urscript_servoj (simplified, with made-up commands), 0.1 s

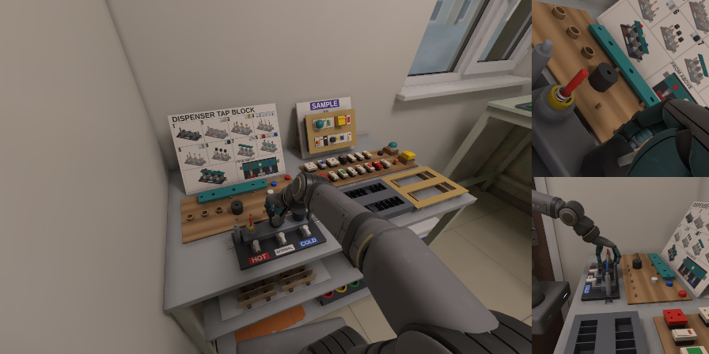R joints -10 -18 -11 128 16 37 -31, 408 37 71, -1 0 -100, 94 35 -1, 35, tips 12 15 104, 18 63 105, 3 64 106. Torso joints 413. Camera 24 142 538, 77 -15 -62, -20 -98 0
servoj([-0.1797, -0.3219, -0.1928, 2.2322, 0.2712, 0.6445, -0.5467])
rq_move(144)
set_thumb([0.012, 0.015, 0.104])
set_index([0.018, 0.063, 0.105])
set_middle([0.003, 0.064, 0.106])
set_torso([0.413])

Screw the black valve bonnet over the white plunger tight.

servoj([0.2026, -0.3675, 0.3267, 2.2567, -0.1635, 0.6295, 0.4559])
rq_move(190)
set_thumb([0.013, 0.028, 0.102])
set_index([0.017, 0.052, 0.103])
set_middle([0.003, 0.056, 0.104])
